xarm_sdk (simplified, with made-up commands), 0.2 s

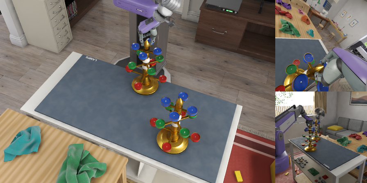R 511 371 313, 0 1 -100, 66 -75 -1, 7, tips 16 27 122, 15 65 122, 7 33 70, -8 28 65, -17 31 56. Base. Camera 1416 889 1163, -55 -35 -76, -53 85 0
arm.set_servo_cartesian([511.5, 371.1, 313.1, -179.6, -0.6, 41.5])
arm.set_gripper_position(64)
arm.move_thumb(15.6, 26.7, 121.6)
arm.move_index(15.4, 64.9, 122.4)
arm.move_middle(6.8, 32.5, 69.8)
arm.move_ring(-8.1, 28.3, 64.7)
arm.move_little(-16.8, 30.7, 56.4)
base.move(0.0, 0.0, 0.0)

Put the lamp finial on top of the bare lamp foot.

arm.set_servo_cartesian([511.6, 370.6, 312.1, -180.1, 0.0, 33.5])
arm.set_gripper_position(0)
arm.move_thumb(16.8, 42.1, 116.9)
arm.move_index(17.4, 49.4, 118.4)
arm.move_middle(6.7, 32.5, 69.7)
arm.move_ring(-8.3, 28.4, 62.9)
arm.move_little(-15.8, 30.9, 58.1)
base.move(-0.1, 0.1, 0.0)
